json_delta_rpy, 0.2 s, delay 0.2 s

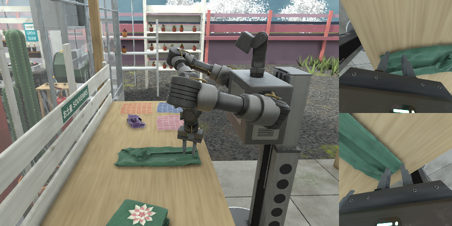R 353 -107 909, -2 13 -99, -51 -86 -10, 28. L 368 115 905, 3 -10 -99, 95 -31 6, 33. Base. Camera 480 1123 1486, -2 -93 -36, -100 2 0

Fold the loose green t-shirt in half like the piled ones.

{"right": {"position": {"x": -4.9, "y": 2.9, "z": -4.3}, "rotation": {"roll": 0.3, "pitch": 0.4, "yaw": -7.5}}, "left": {"position": {"x": -7.3, "y": -6.7, "z": -4.3}, "rotation": {"roll": -0.9, "pitch": -0.1, "yaw": 2.6}}}
